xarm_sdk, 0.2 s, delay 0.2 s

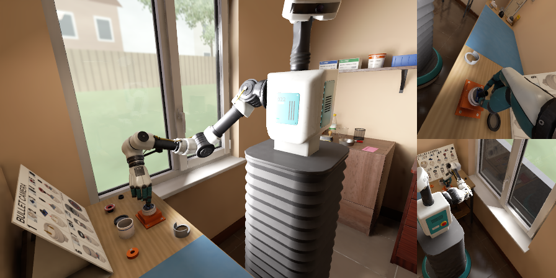R 474 -351 83, 1 -1 -100, 25 97 0, 11, tips 16 28 124, 15 65 125, 7 43 74, -10 40 66, -21 39 60. Base. Camera 742 326 520, -64 -72 -28, -74 68 -5
arm.set_servo_cartesian([473.9, -351.1, 82.6, -179.8, 0.9, 165.4])
arm.set_gripper_position(97)
arm.move_thumb(15.6, 28.3, 124.3)
arm.move_index(15.5, 65.2, 125.0)
arm.move_middle(6.7, 43.3, 73.6)
arm.move_ring(-10.0, 40.2, 66.2)
arm.move_little(-21.1, 39.4, 59.6)
base.move(0.0, 0.0, 0.0)

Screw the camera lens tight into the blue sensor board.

arm.set_servo_cartesian([473.0, -349.9, 84.0, -179.9, 0.1, 177.8])
arm.set_gripper_position(92)
arm.move_thumb(15.5, 28.4, 124.3)
arm.move_index(15.4, 65.0, 125.0)
arm.move_middle(6.7, 43.4, 73.8)
arm.move_ring(-10.0, 40.0, 66.2)
arm.move_little(-20.8, 39.5, 59.7)
base.move(-0.1, -0.1, 0.0)
